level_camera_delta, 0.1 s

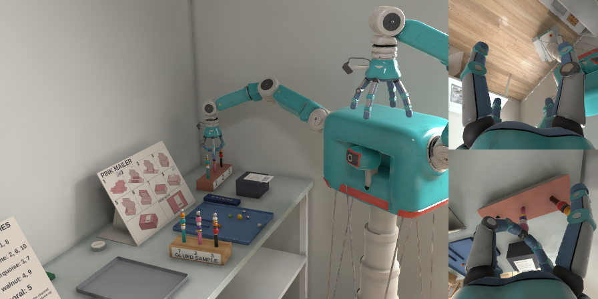R -81 741 2238, 1 100 0, 100 -1 4, 12, tips 0 -13 111, 86 0 116, 0 12 111, -90 0 114. L 377 314 1231, -1 100 0, -75 -1 67, 126, tips 0 73 123, 73 0 123, 0 -73 123, -73 0 123. Base. Camera 1713, -1 31 95, 100 4 0

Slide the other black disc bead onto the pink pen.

R500500500500500500497t500502499i500500500m500498499r500500500 L500500500 B500500500
